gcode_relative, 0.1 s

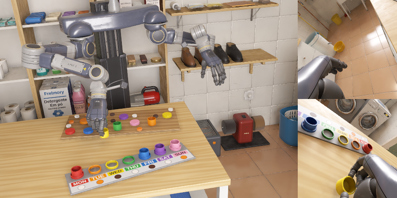R 544 -304 46, 0 0 -100, 86 -52 0, 19, tips 17 23 107, 17 69 108, 6 45 62, -10 42 56, -22 41 51. L 463 278 113, 0 0 -100, -100 1 0, 96, tips 15 12 123, 21 -106 124, 4 -106 125, -13 -107 122, -28 -104 102. Base. Camera 1666 -649 691, -82 41 -40, 47 88 -7

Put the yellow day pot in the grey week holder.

T1 G91 G1 X23.8 Y-5.6 Z-0.1 A0.2 B0.1 C3.0 S3.5
T1 M100 (thumb) -1.2 -0.6 0.3
T1 M100 (ring) -0.9 1.7 -0.7
